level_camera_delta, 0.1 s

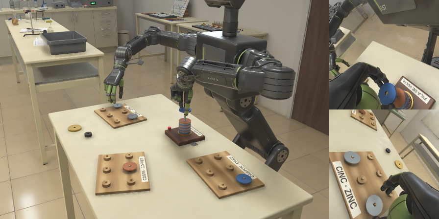R -227 548 1425, -2 100 -2, -39 -3 -92, 55, tips 15 11 124, 24 81 125, 6 82 125, -10 40 66, -22 39 60. L 81 481 1143, 0 100 3, 13 3 -99, 42, tips 15 -17 125, 24 -73 126, 6 -74 126, -10 -41 64, -21 -40 57. Base. Camera 605, 0 39 92, 100 0 0

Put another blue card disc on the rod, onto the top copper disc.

R500500500500500500501t500499500i500500500m500500500r500500500l501501499 L500501500500500500496t500497500i499502500m500501499r500500500l500500500 B500500500
